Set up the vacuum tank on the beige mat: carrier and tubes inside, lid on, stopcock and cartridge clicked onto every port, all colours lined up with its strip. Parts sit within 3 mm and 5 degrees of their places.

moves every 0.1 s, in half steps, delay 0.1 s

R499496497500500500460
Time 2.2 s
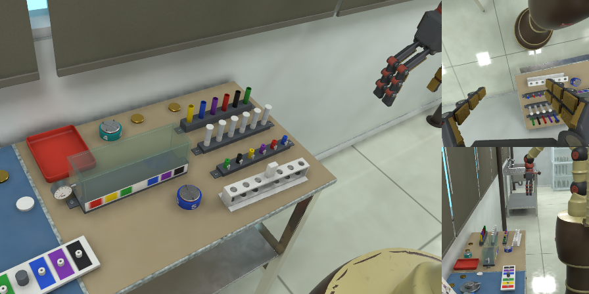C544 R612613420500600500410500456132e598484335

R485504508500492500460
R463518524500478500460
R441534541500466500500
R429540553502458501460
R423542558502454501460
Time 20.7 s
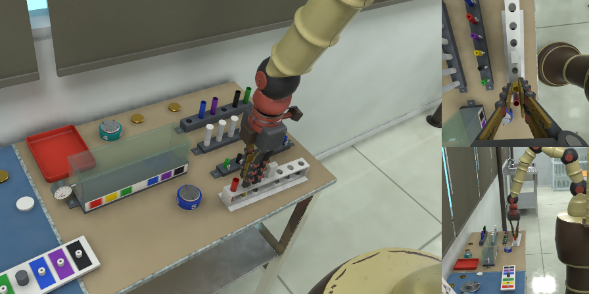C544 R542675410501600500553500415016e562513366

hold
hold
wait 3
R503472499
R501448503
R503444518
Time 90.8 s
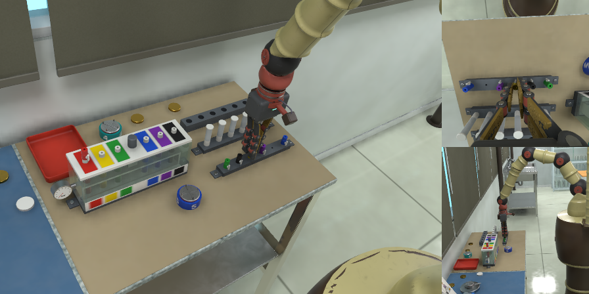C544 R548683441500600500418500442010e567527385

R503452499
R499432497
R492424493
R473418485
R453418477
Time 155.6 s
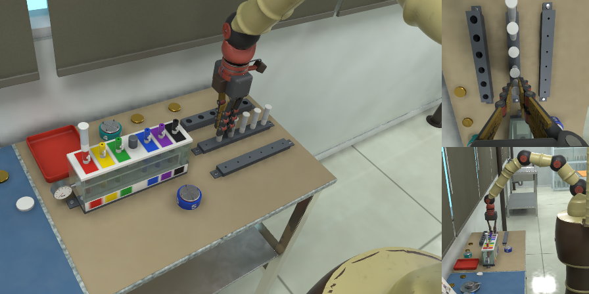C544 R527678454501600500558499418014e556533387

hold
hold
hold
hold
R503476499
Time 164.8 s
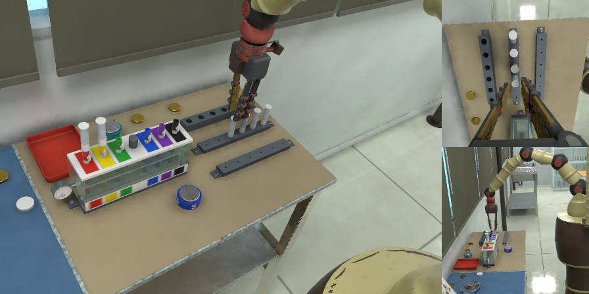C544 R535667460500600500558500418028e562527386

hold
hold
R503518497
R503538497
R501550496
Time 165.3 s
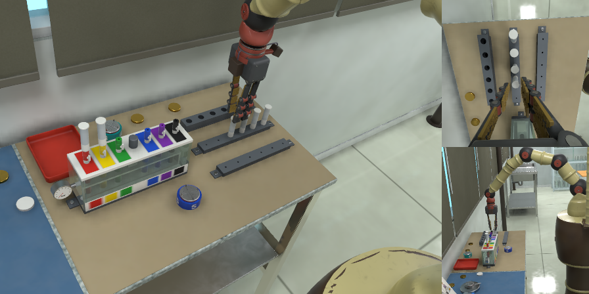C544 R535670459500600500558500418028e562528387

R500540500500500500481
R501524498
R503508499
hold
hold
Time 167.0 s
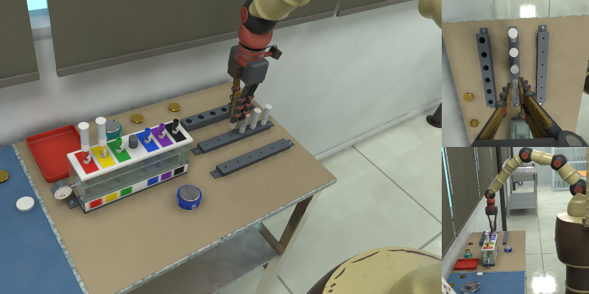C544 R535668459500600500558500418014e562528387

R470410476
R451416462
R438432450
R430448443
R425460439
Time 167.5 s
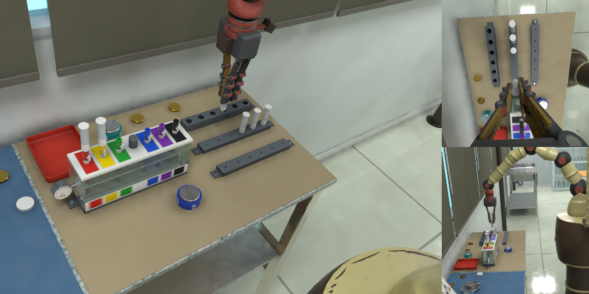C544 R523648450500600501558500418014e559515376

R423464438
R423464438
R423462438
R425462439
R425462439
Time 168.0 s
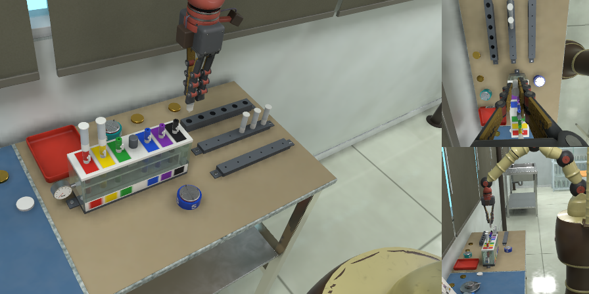C544 R502639434501600501558500418013e552509364

R425462439
R425464439
R425466439
R425470439
R426480442
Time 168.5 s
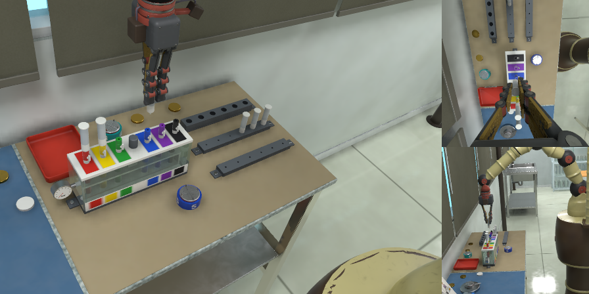C544 R481630418501600501558500418013e544505354

R439502452
R459526464
R479540479
R492538491
R501522496
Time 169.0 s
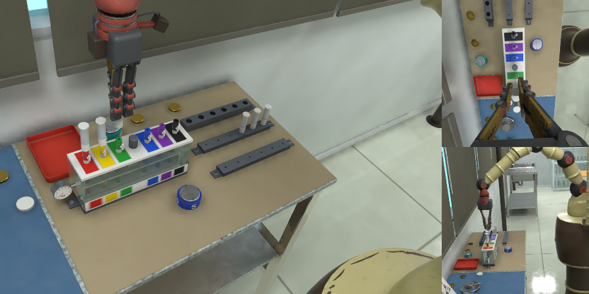C544 R468635408501600500558500418013e536508351

hold
R503496499
hold
hold
R503506499
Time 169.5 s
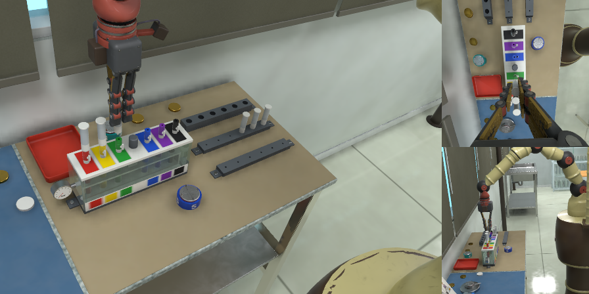C544 R468637408500600500558500418013e535510351

R504516499498500499500
R504518499
R504516501
R504522499
R505528497
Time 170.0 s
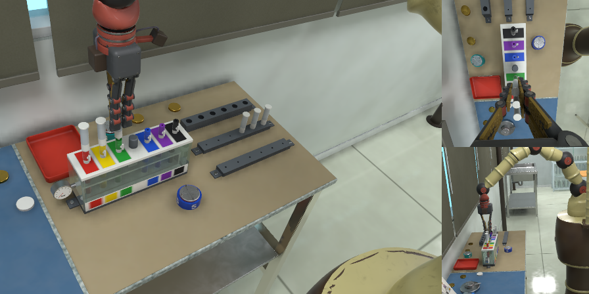C544 R468641408501600499558499418013e534512353

R505528497
R505520497501500498504
R505502497
R505490497
R505486497
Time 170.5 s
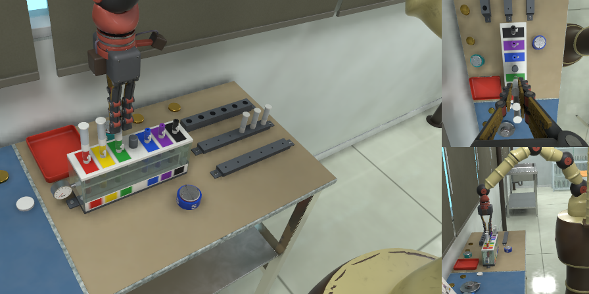C544 R468643408501600499558499418013e533513353

hold
R505488497
hold
hold
hold
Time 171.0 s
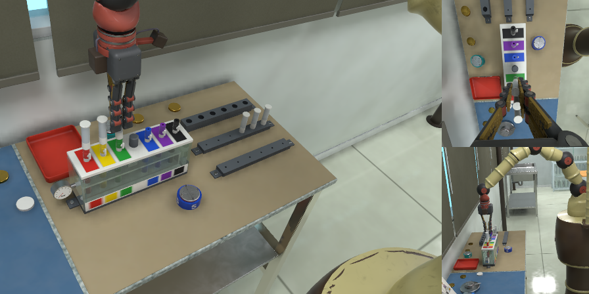C544 R468642408501600500558499418013e534512352

R503500499500500500510
R503502499500500500515
R504502499
hold
hold
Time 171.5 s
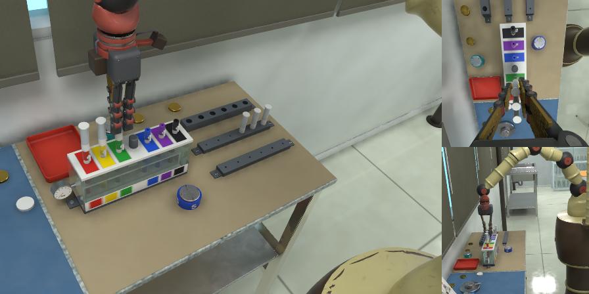C544 R468643408501600500558499418022e534512353

hold
hold
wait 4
R505496497
hold
hold
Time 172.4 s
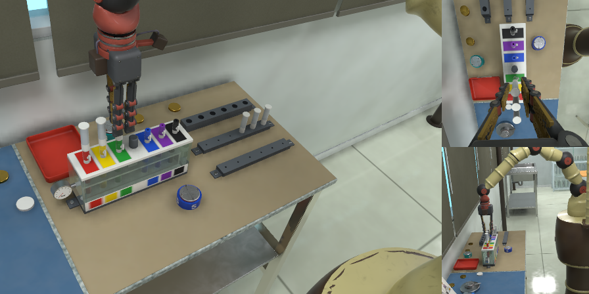C544 R469643408501600500558499418028e534512353

hold
R503460499
R504430501
R514430509
R530460518
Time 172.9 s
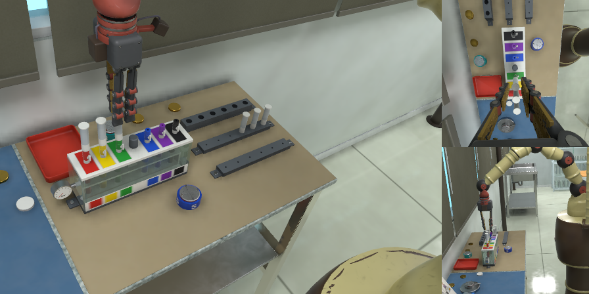C544 R469634408501600500558499418028e536509351

R551490537
R570510553
R580526560
R584532561
R586536560
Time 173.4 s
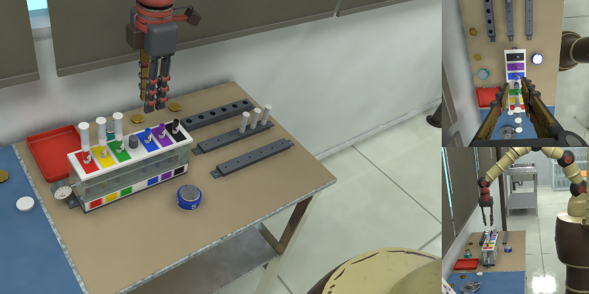C544 R485635421501600499558499418028e543507355

R584536559502500501500
R584536559
R584536561
R586536562
R586536562
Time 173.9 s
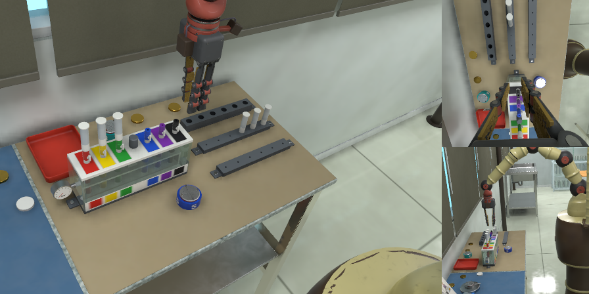C544 R507646437500600499558499418028e551511366

R584534561
R584536559
R584536561
R584536559502500501500
R580536558
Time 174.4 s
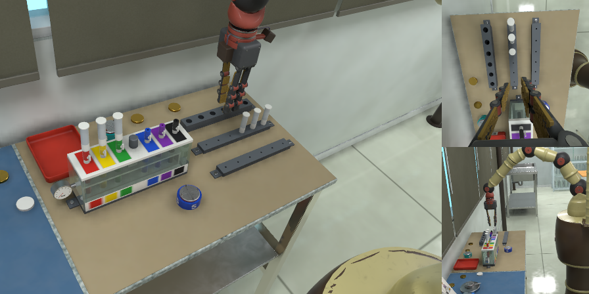C544 R529657454500600499558499418028e559519379

R575538555
R557538540
R537532524
R516518509
hold
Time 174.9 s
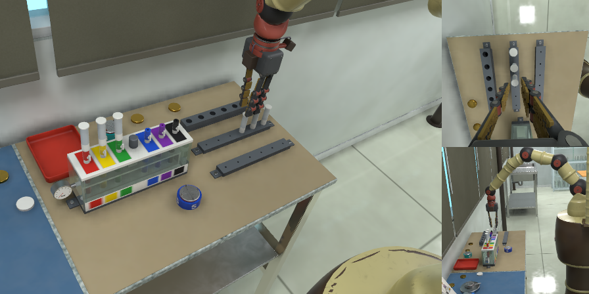C544 R544667465500600499558499418028e567528389

hold
hold
hold
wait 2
R498496499
hold
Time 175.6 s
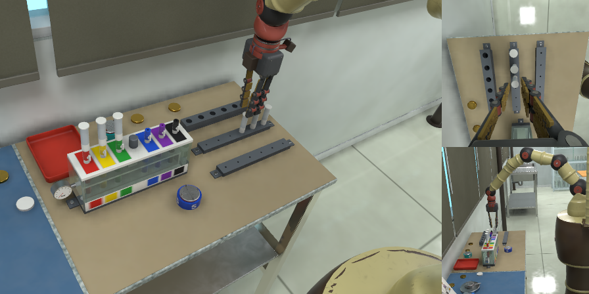C544 R544667465500600500558500418028e567529389

hold
hold
R501520498
R501540498
R501550496
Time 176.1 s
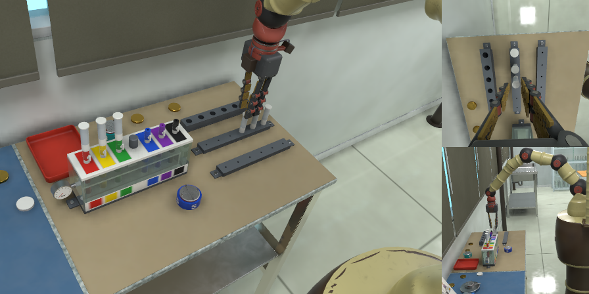C544 R543670465500600500558500418028e566530390

R501540498502500501481
R501526496
R503508497
hold
hold
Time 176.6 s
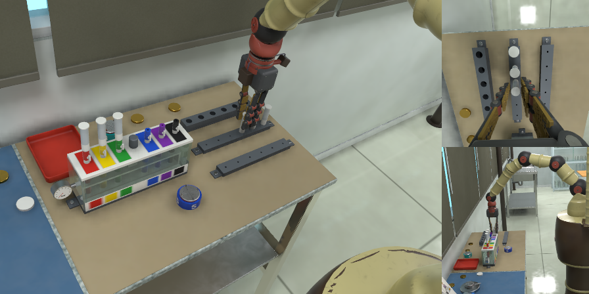C544 R543678465500600500558500418025e565535392

hold
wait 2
R501496498500500500494
hold
hold
R501476498
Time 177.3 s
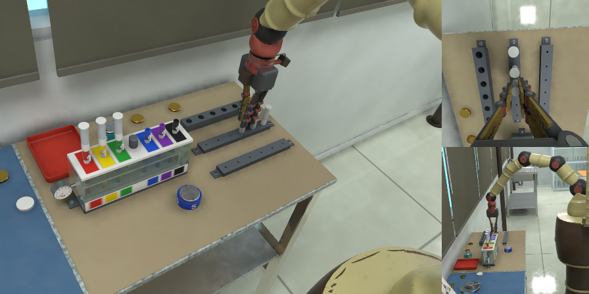C544 R543678465500600500558500418014e565535392

R499454497
R494434494
R486430483
R466428473
R448430459
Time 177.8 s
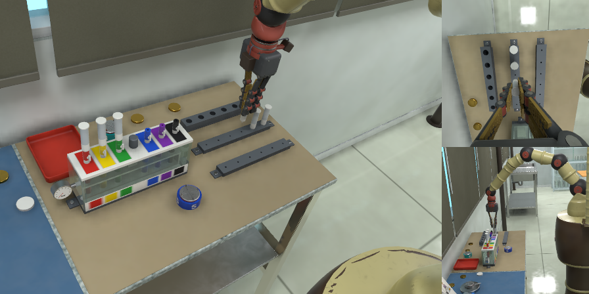C544 R541665463500600501558501418013e566527388

R434438448
R430448443
R428454440
R428454442
R428454442
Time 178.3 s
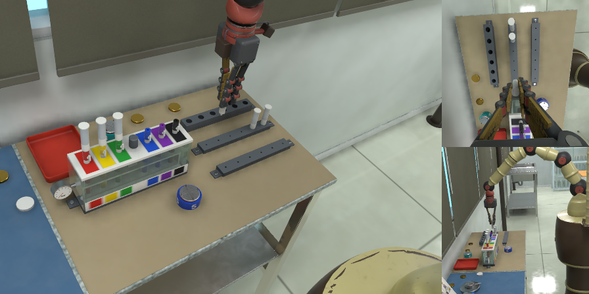C544 R523651449501600501558501418013e559516376

R428454442
R428456440
R430454443
R430454443
R430454443
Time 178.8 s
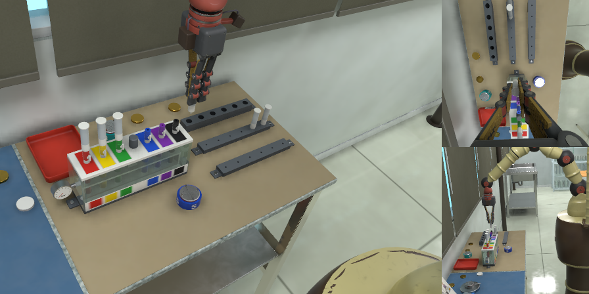C544 R503639434501600501558501418013e552509364

R428460442
R430466443
R442484451
R455502463
R474520477
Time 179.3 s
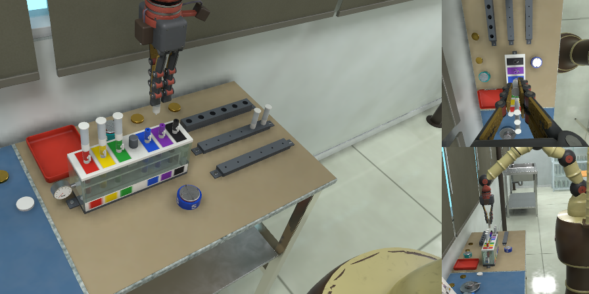C544 R485632420501600501558500418013e545505355

R488530490
R499520497
hold
R505496497
hold
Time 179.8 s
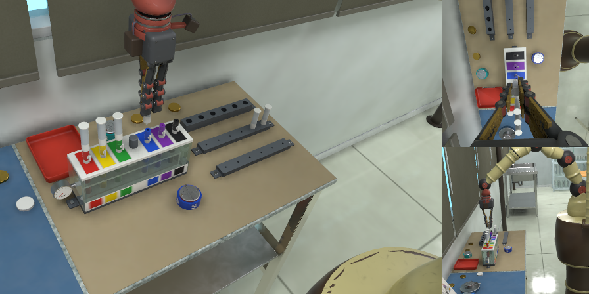C544 R482637418500600500558500418013e542508355

hold
hold
hold
R504496499
hold
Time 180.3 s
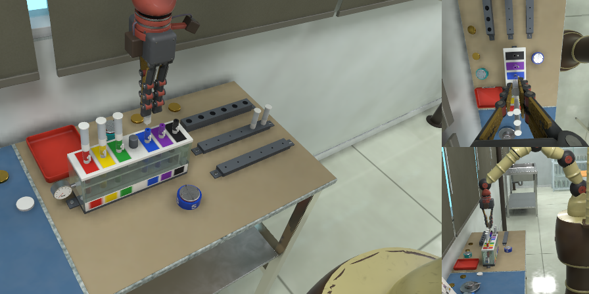C544 R482637418500600500558500418013e542508355

R504496499
hold
hold
R504508499498500499500
R504518499
R504522501498500499500
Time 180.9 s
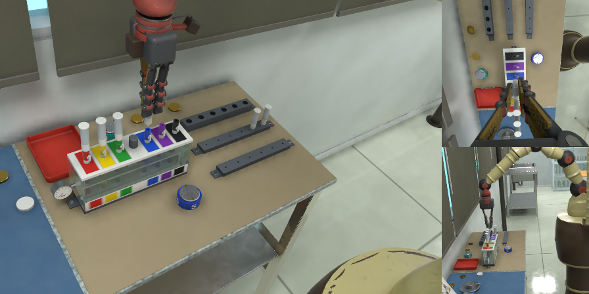C544 R482639418501600499558499418013e542508356

R504518501
R504520499
R505530497
R505530497
R505520497501500498500
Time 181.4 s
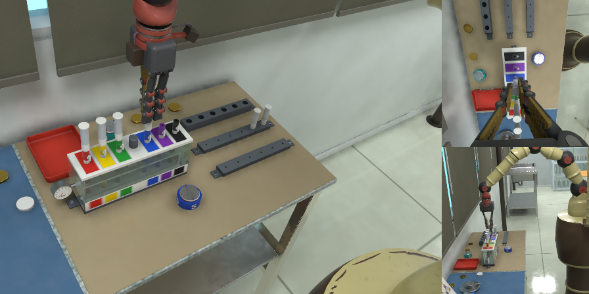C544 R482643418500600499558499418014e540511358

R505504497
R504490499
R504488499
hold
R505488497
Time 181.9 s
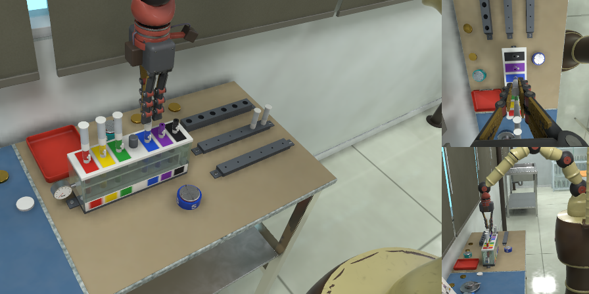C544 R482643418501600499558498418013e541511358

hold
hold
hold
hold
R504498499500500500510
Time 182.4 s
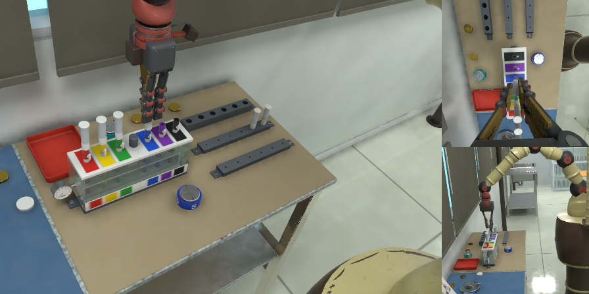C544 R482642418501600499558499418013e541510357

R504502499500500500515
R504502499
hold
hold
hold
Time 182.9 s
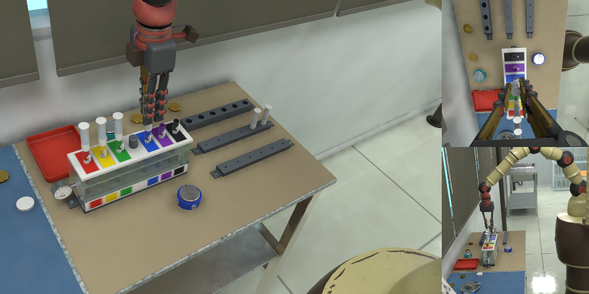C544 R483643418501600499558499418024e541511358

hold
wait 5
R503496497
hold
hold
hold
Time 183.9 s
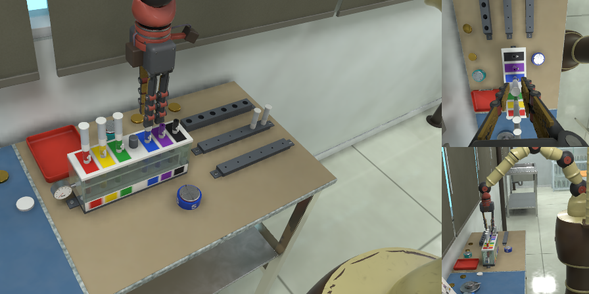C544 R482643418501600499558498418028e541511357

R504462499
R506430502
R512430508
R527460515
R544490533
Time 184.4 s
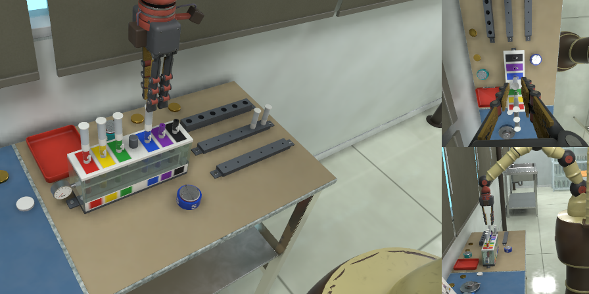C544 R484632419501600499558499418028e544506355

R561510548
R575526557
R578532558
R579534556502500501500
R579536556
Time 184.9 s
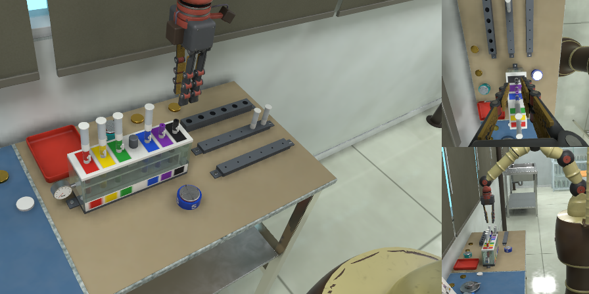C544 R501638433501600498558498418028e550508362

R579536556
R579536556
R578536558
R580536558
R578536558
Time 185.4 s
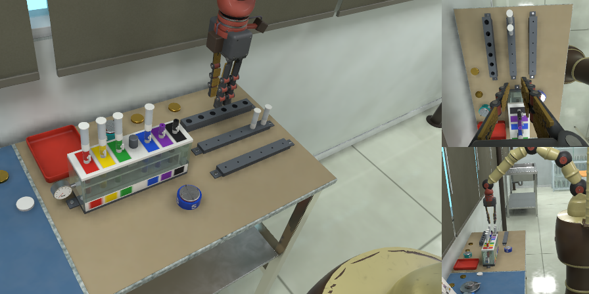C544 R522648448501600499558499418028e557514373

R579536556
R578536558
R578536558
R575538555
R569538548504500501500
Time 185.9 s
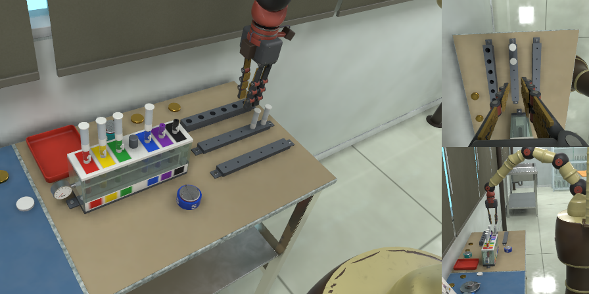C544 R542659464501600499558499418028e566523385

R550536534
R531532520
R512518508
hold
hold
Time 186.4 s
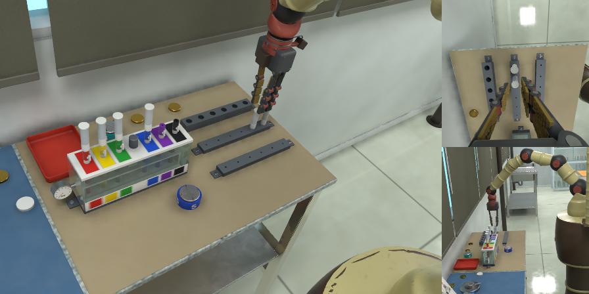C544 R552668471500600500558500418028e571531392

hold
hold
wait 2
R499496497
hold
R499496497
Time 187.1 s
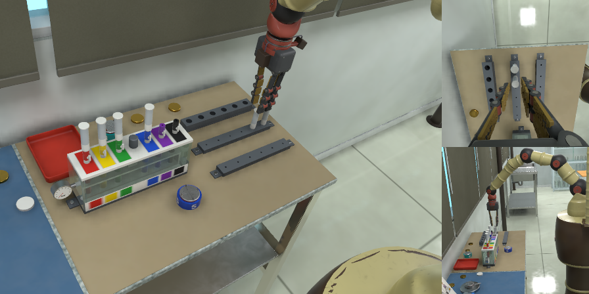C544 R552667471500600500558500418028e571531392

hold
hold
R501518498
R501538498
R501548496
R500540500500500500481
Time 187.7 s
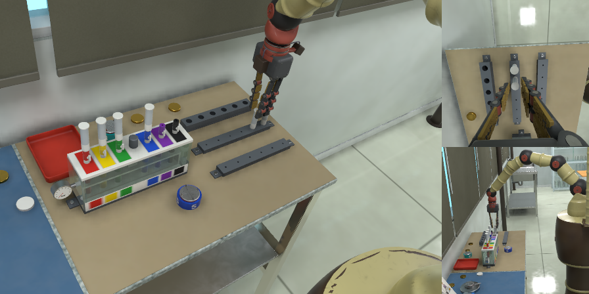C544 R552673471500600500558500418028e570534393

R501524498
R501508496
hold
hold
R501498498
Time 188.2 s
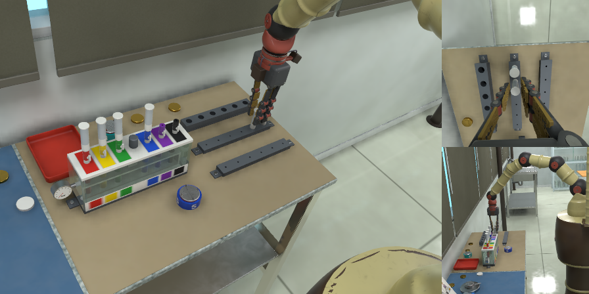C544 R552678471500600500558500418024e570537395

hold
hold
hold
R501476498500500500494
R499454496
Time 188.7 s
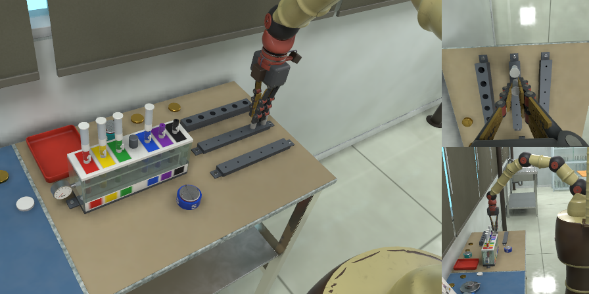C544 R552678471500600500558500418013e570538395

R487440488
R472440475
R451440462
R436440451500500500504
R430442443
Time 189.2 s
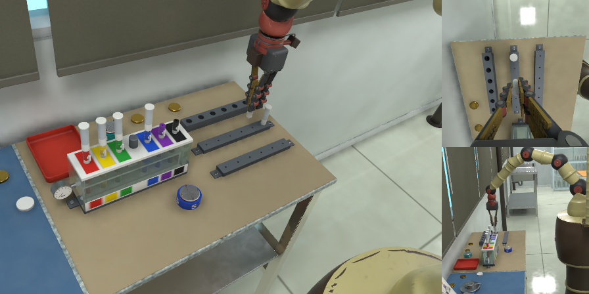C544 R544663465500600500558500418013e568527388

R428444442
R428446442
R430446443
R430446443
R430446443
